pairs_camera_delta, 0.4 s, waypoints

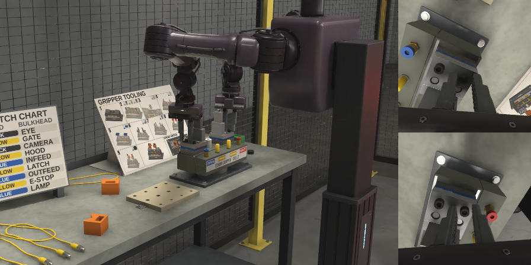R 114 -19 2111, -4 98 17, 97 7 -22, 20. L -46 17 1969, 1 94 33, -95 -9 28, 20. Base. Camera 657, 1 -97 -25

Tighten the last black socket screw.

R: position x=+0 y=-1 z=-1 rotation rx=-0.3 ry=+9.2 rz=+2.3 grip=-13 | L: position x=+1 y=+0 z=-1 rotation rx=-0.2 ry=+9.3 rz=+2.4 grip=-10 | base forward=+0 left=+0 turn_left=+0.0
